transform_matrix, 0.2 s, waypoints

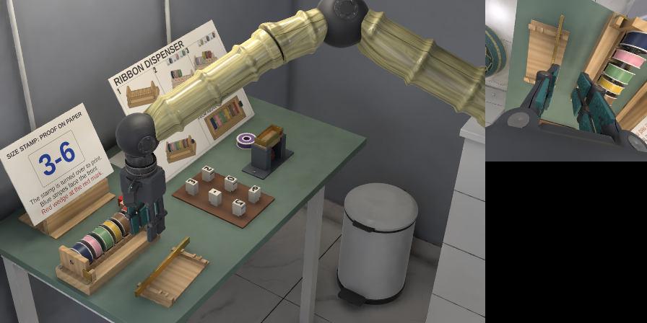R 922 -226 124, 0 0 -100, 84 -54 0, 33. Camera 754 986 1153, -2 -81 -58, -100 3 0
matrix: 0.536 0.844 -0.004 0.922 0.844 -0.536 -0.002 -0.226 -0.003 -0.002 -1.000 0.124; gripper: 0.033

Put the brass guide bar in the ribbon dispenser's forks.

matrix: 0.528 0.849 -0.004 0.911 0.849 -0.528 -0.001 -0.192 -0.003 -0.003 -1.000 0.099
